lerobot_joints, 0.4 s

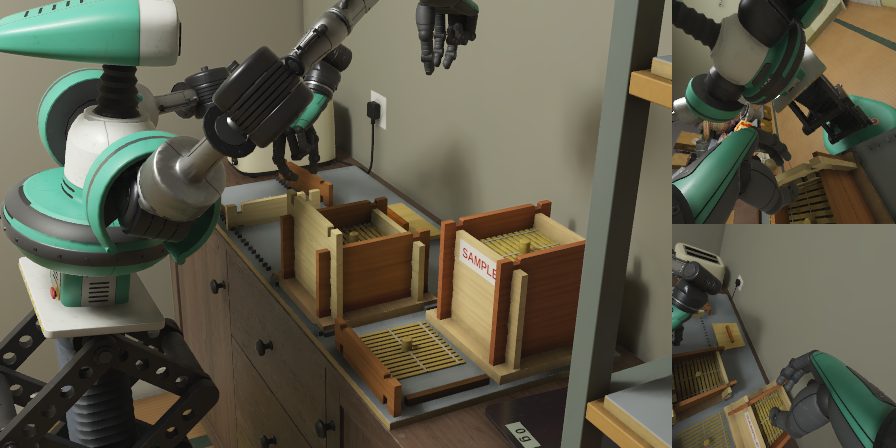R joints -11 134 51 77 136 -80 -10, 497 -247 496, 0 1 -100, 82 57 0, 31, tips 15 24 124, 24 70 125, 6 69 125, -10 40 66, -21 39 59. L joints 93 29 -65 97 126 -102 -94, 382 12 249, 9 -26 -96, 97 23 3, 32, tips 15 -23 124, 23 -71 125, 6 -71 126, -10 -40 66, -22 -39 60. Torso joints 215. Base. Camera -234 -1419 842, 39 82 -41, 90 -43 0
{"right_j1.pos": -11.3, "right_j2.pos": 133.7, "right_j3.pos": 50.9, "right_j4.pos": 77.3, "right_j5.pos": 136.1, "right_j6.pos": -79.6, "right_j7.pos": -9.8, "right_grip.pos": 32, "right_thumb_x.pos": 15.0, "right_thumb_y.pos": 23.8, "right_thumb_z.pos": 124.3, "right_index_x.pos": 23.6, "right_index_y.pos": 70.0, "right_index_z.pos": 125.5, "right_middle_x.pos": 5.9, "right_middle_y.pos": 69.3, "right_middle_z.pos": 125.3, "right_ring_x.pos": -10.1, "right_ring_y.pos": 39.9, "right_ring_z.pos": 66.0, "right_little_x.pos": -21.0, "right_little_y.pos": 39.0, "right_little_z.pos": 59.3, "left_j1.pos": 93.5, "left_j2.pos": 28.8, "left_j3.pos": -64.7, "left_j4.pos": 97.3, "left_j5.pos": 126.0, "left_j6.pos": -101.7, "left_j7.pos": -93.5, "left_grip.pos": 34, "left_thumb_x.pos": 14.9, "left_thumb_y.pos": -23.5, "left_thumb_z.pos": 124.4, "left_index_x.pos": 23.4, "left_index_y.pos": -70.6, "left_index_z.pos": 125.2, "left_middle_x.pos": 6.3, "left_middle_y.pos": -70.8, "left_middle_z.pos": 125.8, "left_ring_x.pos": -9.8, "left_ring_y.pos": -39.9, "left_ring_z.pos": 65.8, "left_little_x.pos": -21.5, "left_little_y.pos": -39.1, "left_little_z.pos": 59.6, "t1.pos": 215.3, "forward.pos": 0.0, "left.pos": 0.0, "turn_left.pos": 0.0}

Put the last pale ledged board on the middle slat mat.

{"right_j1.pos": -11.2, "right_j2.pos": 133.8, "right_j3.pos": 51.0, "right_j4.pos": 77.1, "right_j5.pos": 136.1, "right_j6.pos": -79.8, "right_j7.pos": -9.8, "right_grip.pos": 32, "right_thumb_x.pos": 15.1, "right_thumb_y.pos": 23.7, "right_thumb_z.pos": 124.3, "right_index_x.pos": 23.6, "right_index_y.pos": 70.1, "right_index_z.pos": 125.5, "right_middle_x.pos": 5.9, "right_middle_y.pos": 69.4, "right_middle_z.pos": 125.4, "right_ring_x.pos": -10.3, "right_ring_y.pos": 40.1, "right_ring_z.pos": 65.5, "right_little_x.pos": -20.6, "right_little_y.pos": 39.0, "right_little_z.pos": 59.2, "left_j1.pos": 90.1, "left_j2.pos": 44.2, "left_j3.pos": -64.3, "left_j4.pos": 104.1, "left_j5.pos": 124.7, "left_j6.pos": -97.7, "left_j7.pos": -86.3, "left_grip.pos": 34, "left_thumb_x.pos": 15.1, "left_thumb_y.pos": -23.2, "left_thumb_z.pos": 124.4, "left_index_x.pos": 23.4, "left_index_y.pos": -70.7, "left_index_z.pos": 125.2, "left_middle_x.pos": 6.3, "left_middle_y.pos": -70.9, "left_middle_z.pos": 125.7, "left_ring_x.pos": -9.9, "left_ring_y.pos": -40.0, "left_ring_z.pos": 65.4, "left_little_x.pos": -21.3, "left_little_y.pos": -39.1, "left_little_z.pos": 59.6, "t1.pos": 214.5, "forward.pos": -0.1, "left.pos": 0.0, "turn_left.pos": 0.0}
